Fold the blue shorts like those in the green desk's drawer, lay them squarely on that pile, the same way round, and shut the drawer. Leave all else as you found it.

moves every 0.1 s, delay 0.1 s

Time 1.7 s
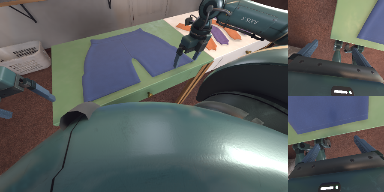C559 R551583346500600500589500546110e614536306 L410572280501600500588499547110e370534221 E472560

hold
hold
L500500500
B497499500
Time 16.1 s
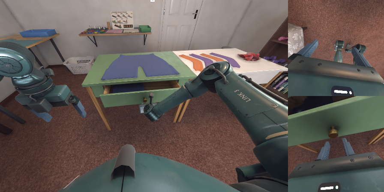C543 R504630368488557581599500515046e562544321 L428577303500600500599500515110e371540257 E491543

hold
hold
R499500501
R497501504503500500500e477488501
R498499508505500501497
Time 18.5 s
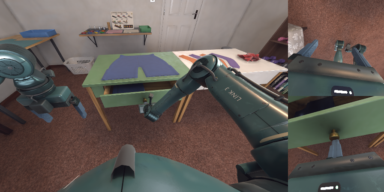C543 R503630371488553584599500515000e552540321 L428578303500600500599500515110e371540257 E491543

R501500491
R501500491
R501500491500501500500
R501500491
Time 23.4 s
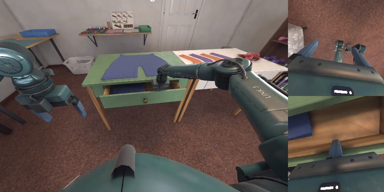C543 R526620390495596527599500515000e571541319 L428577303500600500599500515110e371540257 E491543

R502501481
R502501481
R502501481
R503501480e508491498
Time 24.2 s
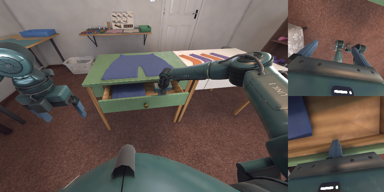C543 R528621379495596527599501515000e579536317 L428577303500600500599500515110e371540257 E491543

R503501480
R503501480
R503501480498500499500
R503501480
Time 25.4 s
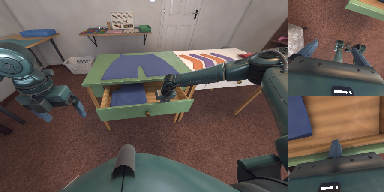C543 R530620362496596527599500515000e589531313 L428577303500600500599500515110e371540257 E491543

R503502483e509506496
R502502485e507505497
R502502486
R502502489
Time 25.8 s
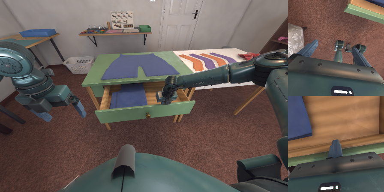C543 R531620358496596527599500515000e592533312 L428577303500600500599500515110e371540257 E491543

hold
hold
R501502493
R502502491
R502502489
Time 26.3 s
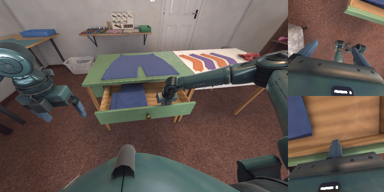C543 R531620357496596527599500515000e592533312 L428577303500600500599500515110e371540257 E491543

R502502488
R502502488
R502502488
R502502487
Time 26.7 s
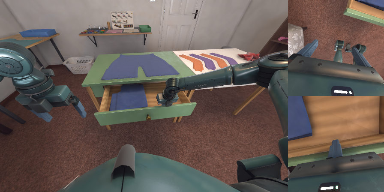C543 R531620354496596527599500515000e593533311 L428577303500600500599500515110e371540257 E491543

R502502487
R502501487
R502501488
R502501488
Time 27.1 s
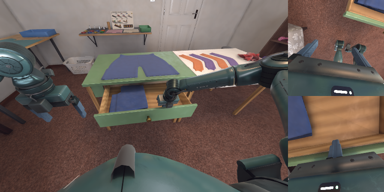C543 R532620352496596527599500515000e595533310 L428577303500600500599500515110e371540257 E491543

R502501488
R502501488
R502501488
R503501488
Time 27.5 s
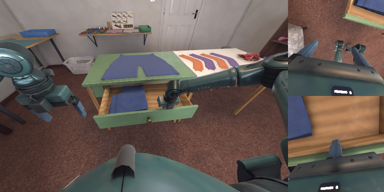C543 R532620349496596527599500515000e596532310 L428577303500600500599500515110e371540257 E491543

R503501488
R503501488
R502502487
R502502487
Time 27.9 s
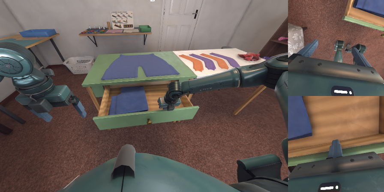C543 R532620347496596527599500515000e597532309 L428577303500600500599500515110e371540257 E491543

R502502488
R502502488
R503502488
R503502487
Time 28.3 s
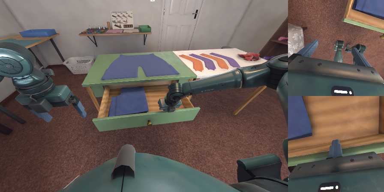C543 R533620344496596527599500515000e598532308 L428577303500600500599500515110e371540257 E491543

R503502488
R503502487497500499500
R503502488
R503502488
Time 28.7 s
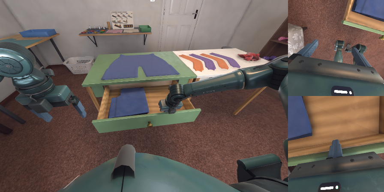C543 R533620342496596527599500515000e599532308 L428577303500600500599500515110e371540257 E491543

R503502488
R503502487
R503502487
R503501488
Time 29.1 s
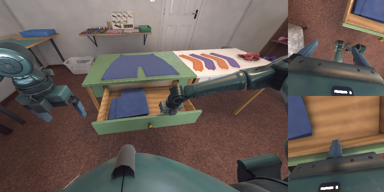C543 R533620339496596527599500515000e600533307 L428577303500600500599500515110e371540257 E491543

R503501488
R503502488
R503502488
R503502487
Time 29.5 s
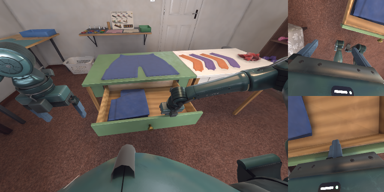C543 R534620337496596527599500515000e601533307 L428577303500600500599500515110e371540257 E491543

R503502487
R503502487
R503502488
R503502487
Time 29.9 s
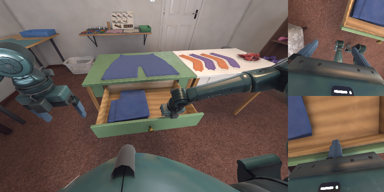C543 R534620334496596527599500515000e601533306 L428577303500600500599500515110e371540257 E491543

R503502487e505505497
R503502487e505505497
R503502488e505505497
R503502488
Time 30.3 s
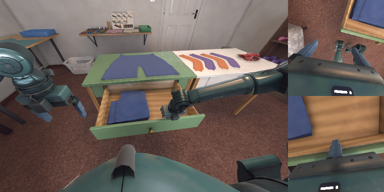C543 R534620332496596527599500515000e603534305 L428577303500600500599500515110e371540257 E491543

R503502488
R503502487
R503502487
R503501487497500499500
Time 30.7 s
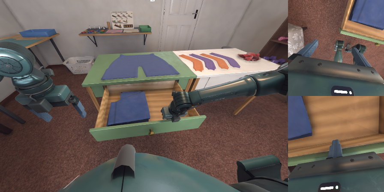C543 R535620329496596527599500515000e604535304 L428577303500600500599500515110e371540257 E491543

R503501487
R503501487
R503502487
R503502488
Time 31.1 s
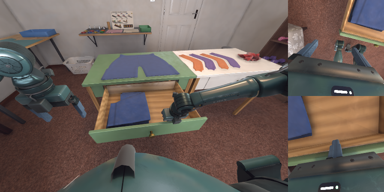C543 R535620327496596526599500515000e605535304 L428577303500600500599500515110e371540257 E491543

R503502485
R503502483
R500500499500500500500
hold
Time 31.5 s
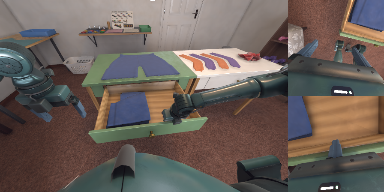C543 R535620327496596528599500514000e605535303 L428577303500600500599500515110e371540257 E491543

hold
R500500499
hold
hold
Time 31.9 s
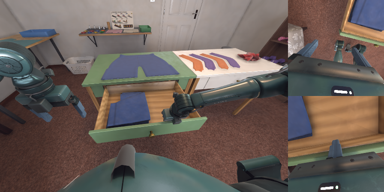C543 R535620327496596528599500514000e605535303 L428577303500600500599500515110e371540257 E491543

R500487500
R499474500
R499472501500499500500
R498480499
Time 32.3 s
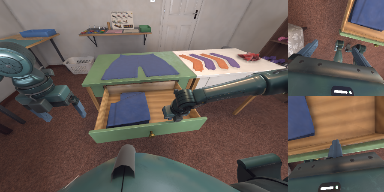C543 R535613327496596528599500515000e606533303 L428577303500600500599500515110e371540257 E491543

R498490486501500500500
R497498471
R496503465501500500500e496502503
R495507467502500500500e493502507
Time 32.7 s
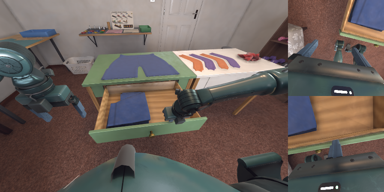C543 R534609319495596529599500515000e607531301 L428577303500600500599500515110e371540257 E491543

R495514475502500500500e491510509
R495522484502500501500e492517509
R497527492e491519508
R497527496502500500500e491518508 Le499499500
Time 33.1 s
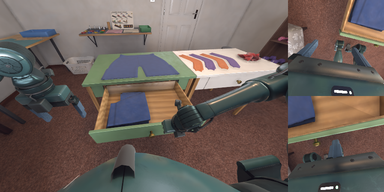C543 R532616310495595532599500515000e604535305 L428577303500600500599500515110e371540257 E491543

R498518498
hold
hold
hold
R500500505
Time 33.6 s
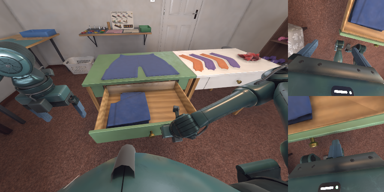C543 R531622310495594533599500515000e601540307 L428577303500600500599500515110e371540257 E491543

R499500510
R499500512
R498500512501500501500
R498500513
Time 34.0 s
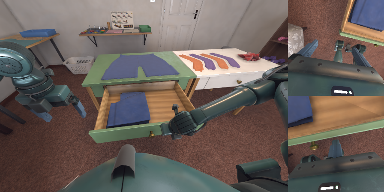C543 R531622313495594533599500515000e601540307 L428577303500600500599500515110e371540257 E491543

R498500514
R498500517
R497500521503500500500
R497500522
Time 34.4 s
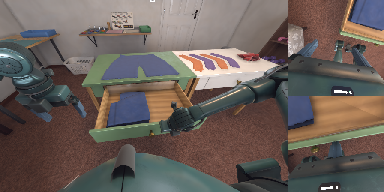C543 R530622317495595532599501515000e601539307 L428577303500600500599500515110e371540257 E491543

R497500522
R497500523
R497501523
R497501524503500501500
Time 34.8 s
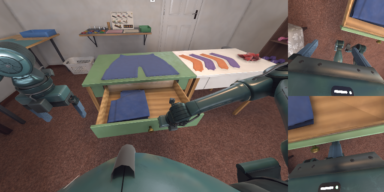C543 R530622323495594533599500515000e600538308 L428577303500600500599500515110e371540257 E491543

R497501524
R497501524503500500500
R497501524503500500500e494497504
R497501525e494496504
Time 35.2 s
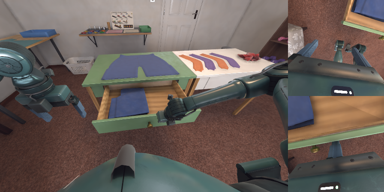C543 R529623330495594534599500515000e599538309 L428577303500600500599500515110e371540257 E491543

R497501525503500501500
R497501526504500501500
R497501525
R497501526504500500500
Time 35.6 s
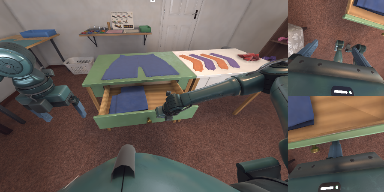C543 R528623338494593536599501515000e597537310 L428577303500600500599500515110e371540257 E491543

R497501526504500500500
R497501526504500501500
R497501526504500501500
R496501526504500501500
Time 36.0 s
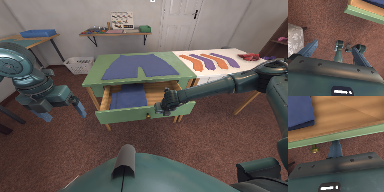C543 R526623346494592539599500515000e595538311 L428577303500600500599500515110e371540257 E491543

R496501527504500500500
R496501527504500500500
R496501527505500501500
R496501526
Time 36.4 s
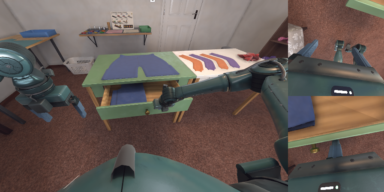C543 R525623354494591542599500515000e592538313 L428577303500600500599500515110e371540257 E491543

R496501525504499501500
R496501526504499501500
R496501526505500501500
R496500526505500501500
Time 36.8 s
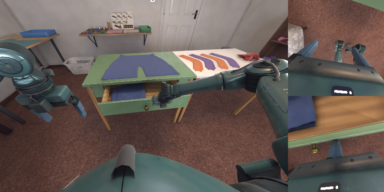C543 R524623363492589545599501516000e590539314 L428577303500600500599500515110e371540257 E491543

R496500526505500501500e491502505
R496500526505500500500e489501505
R496501525505499500500e490501505
R496501525504499501500
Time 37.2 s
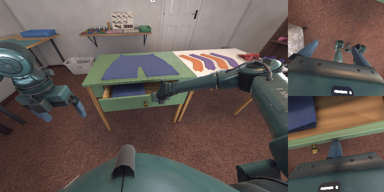C543 R523623371492586550599500515000e586540315 L428577303500600500599500515110e371540257 E491543

R496501525504500501500
R496500524504500501500
R496501523505499501500
R496501523505499501500
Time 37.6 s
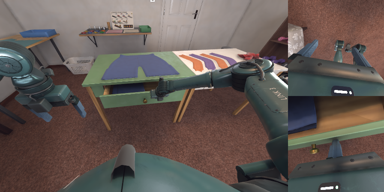C543 R522623380492584553599500515000e583541317 L428577303500600500599500515110e371540257 E491543

R496501523504500501500
R496501523504500501500
R496501523
R496501522503499500500
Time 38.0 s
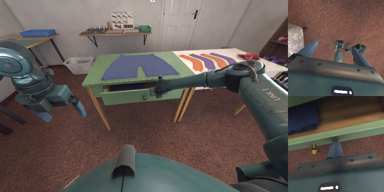C543 R521623387491581557599500515000e579543318 L428577303500600500599500515110e371540257 E491543

R496501521504500501500
R496500520504500501500
R496500520
R496500520503499501500
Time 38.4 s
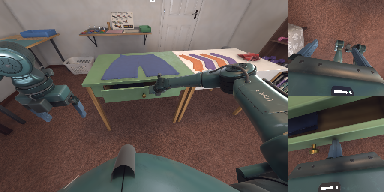C543 R520623394491579560599500515000e575545319 L428577303500600500599500515110e371540257 E491543

R496500519504499501500
R496500518
R496500518503500500500
R496500518503500501500
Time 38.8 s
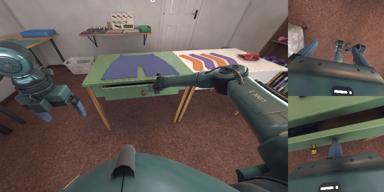C543 R519623400490578562599500515000e572546320 L428577303500600500599500515110e371540257 E491543

R496500517503499501500
R496500516503499501500
R496500515
R497500511502500500500
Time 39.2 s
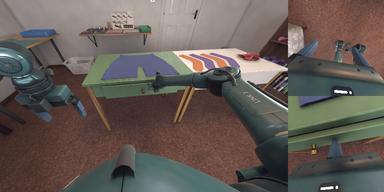C543 R518623406490576564599500515000e568548320 L428577303500600500599500515110e371540257 E491543

hold
hold
hold
R497500506502499501500
R497500508
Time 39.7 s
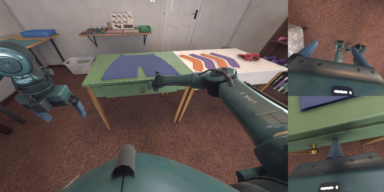C543 R518623407490575565599500515000e566549320 L428577303500600500599500515110e371540257 E491543

R497500509
R497500509
R496500509
R496500509
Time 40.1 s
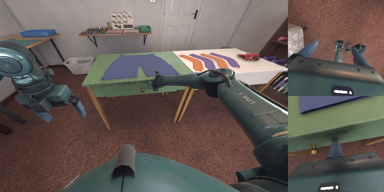C543 R518623409490575566599500515000e565550320 L428577303500600500599500515110e371540257 E491543

R496500509
R496499509
R496499509502499501500
R496499509
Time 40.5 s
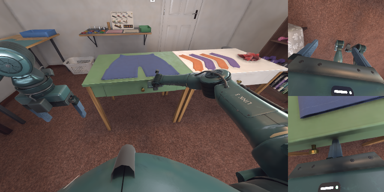C543 R517623412490575566599500515000e563551320 L428577303500600500599500515110e371540257 E491543

R496499509
R500501500500500500500
R499500500501499500500
hold
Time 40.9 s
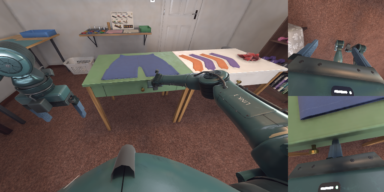C543 R517623412490575566599500515000e562551320 L428577303500600500599500515110e371540257 E491543

hold
hold
hold
R499496491500500501510 L512502501500500500494
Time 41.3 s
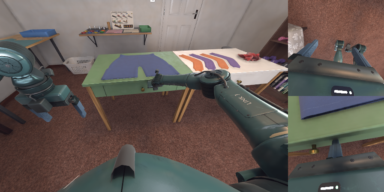C543 R517623412490574566599500516000e563551320 L428577303500600500599500515110e371539257 E491543

R501491480500501501509 L524504501500500500487
R504486475499502500500 L533505501
R503484476498503500508 L535505502500500500487
R500480482497503500500 L538506502
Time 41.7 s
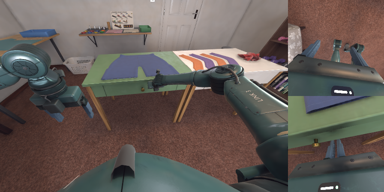C543 R518619404490575566599501514009e569546320 L439579303500600500599500515093e375540264 E491543

R499477489496503499509 L541507502500500500491
R498471493494503499500 L544507503
R497467494493503499507 L545507503500500499491
R496464496494503500500 L545507503e534498532
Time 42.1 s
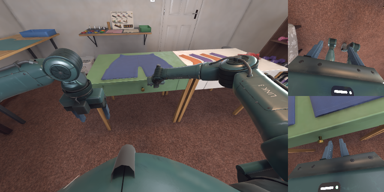C543 R517608399494579561600501509026e573539319 L456581304499600500599501515076e385541279 E491543

R494464496494503500508 L544507503500500500491
R494467497493503499500 L544506503
R493470500493504499507 L543506502500500499493
R492475507493504500500 L540506502
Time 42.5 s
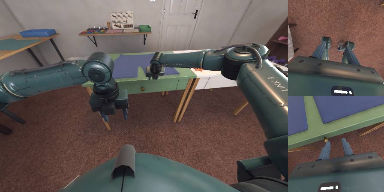C543 R515593398497584554600501505041e571531319 L475584305499600500599501515059e400540292 E491543

R491478512493504500506 L537506502500500499494
R491482515493504500500 L533506502
R491485515494504500500 L528505501
R495492510 L516502501
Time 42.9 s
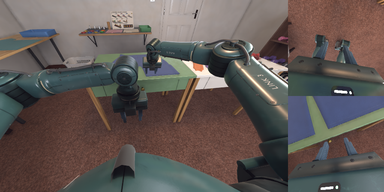C543 R511584403500589545600501499050e561529320 L490586306500600499599500515050e414541299 E491543

R498497504 L506500500
hold
L500500500
hold
B504502500
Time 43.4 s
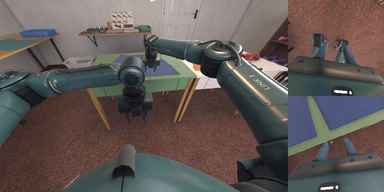C543 R510583404500590543600501498050e555530321 L493587306500600500599500515050e419542300 E491543

B511505500
B519508500
B527511500
B534515500
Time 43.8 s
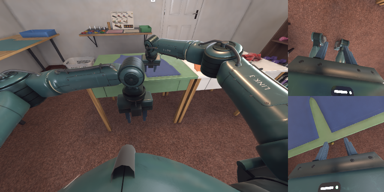C543 R510583404500590544600501498050e555530321 L493587306500600500599500515050e418542300 E491543

B541518500
B547520501
B553522501
B557524501
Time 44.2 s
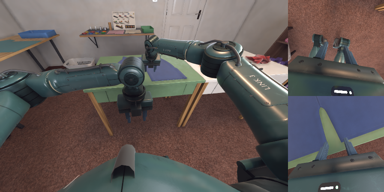C543 R510583405500590544600501498050e555530321 L493587306500600500599500515050e418542301 E491543

B561526500
B564528500
B566529500
B567529501
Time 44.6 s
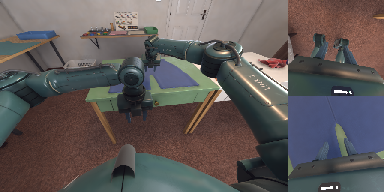C543 R510583404500590543600501498050e555530321 L493587306500600500599500515050e418542300 E491543

B567529501
B566528501
B564527500
B561526500
